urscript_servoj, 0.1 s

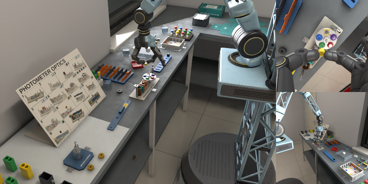R joints -15 24 -19 125 11 36 146, 565 -19 135, -5 -2 -100, -93 -37 5, 8, tips 0 -18 158, 30 96 176, 0 14 160, -30 97 176. Torso joints 493. Base. Camera 255 1297 888, 22 -79 -58, -97 -25 -1
servoj([-0.2625, 0.4184, -0.3352, 2.1735, 0.1888, 0.6260, 2.5556])
rq_move(242)
set_thumb([0.000, -0.018, 0.158])
set_index([0.030, 0.096, 0.176])
set_middle([0.000, 0.014, 0.160])
set_ring([-0.030, 0.097, 0.176])
set_torso([0.493])
set_base([0.000, 0.000, 0.0000])

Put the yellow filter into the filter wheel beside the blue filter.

servoj([-0.2189, 0.4613, -0.3355, 2.1870, 0.2203, 0.5820, 2.5193])
rq_move(255)
set_thumb([0.000, -0.013, 0.156])
set_index([0.030, 0.095, 0.176])
set_middle([0.000, 0.006, 0.156])
set_base([0.000, 0.000, -0.0005])
